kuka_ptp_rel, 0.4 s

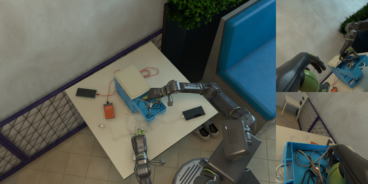R joints 72 24 -50 92 55 -77 21, 586 -41 204, 13 11 -99, 82 54 17, 31, tips 16 16 107, 16 78 108, 6 44 74, -10 40 66, -21 39 60. L joints 127 84 -111 122 115 -23 -13, 462 216 328, 49 -46 -74, -53 52 -67, 32, tips 15 -23 124, 24 -70 125, 6 -70 125, -10 -40 66, -21 -39 60. Torso joints 307. Base. Camera 83 658 1812, 33 -38 -86, -78 -63 -2

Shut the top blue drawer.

R: PTP_REL {A1 4.41, A2 -1.38, A3 1.46, A4 -2.24, A5 2.33, A6 -3.45, A7 -0.56}
R: GRIP(30.7)
L: GRIP(32.0)
